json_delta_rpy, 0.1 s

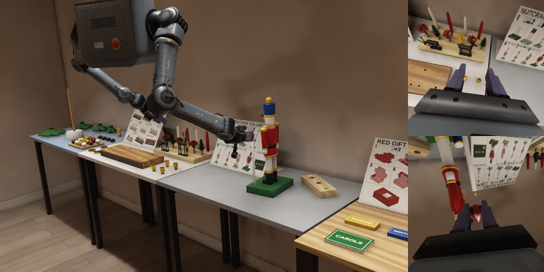R 306 -440 1076, 96 7 -26, -8 100 0, 27. L 514 203 1079, 71 -20 -68, -27 -96 0, 47. Base. Camera -1368 -1188 1532, 84 49 -23, 49 -87 -7

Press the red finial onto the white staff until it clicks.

{"right": {"grip": 0.00}}
